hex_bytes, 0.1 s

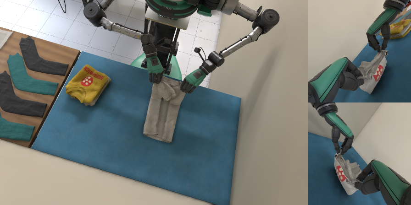R 105 882 462, 13 94 -33, 31 -35 -88, 1, tips 14 34 125, 17 50 125, 4 51 127, -13 47 122, -27 49 109. L 238 881 422, -27 94 -22, 72 35 60, 0, tips 13 -38 125, 17 -53 126, 2 -50 127, -13 -47 122, -27 -49 110. Base. Camera 1031, 8 93 35, 100 -9 0

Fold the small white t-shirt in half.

8008027FC80E803801FFF800800800800800800800800800800800800800800800800800800800800800FFF800800800800800800800800800800800800800800800804800800
